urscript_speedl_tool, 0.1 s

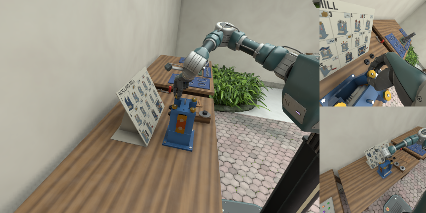R 120 380 797, -1 100 0, -16 0 99, 16, tips 15 32 123, 24 62 125, 4 64 125, -10 40 58, -21 40 52. Base. Camera 1362, 4 49 87, 100 -8 0

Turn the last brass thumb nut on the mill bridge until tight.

speedl(in_tool([0.005, -0.004, -0.001, 0.10, 0.01, 2.07]), a=5)
rq_move(252)
set_thumb([-0.008, -0.026, 0.019])
set_index([0.000, 0.000, 0.000])
set_middle([0.000, 0.003, 0.011])
set_ring([0.000, 0.000, 0.000])
set_little([-0.006, 0.011, -0.012])
set_base([0.000, 0.000, 0.00])
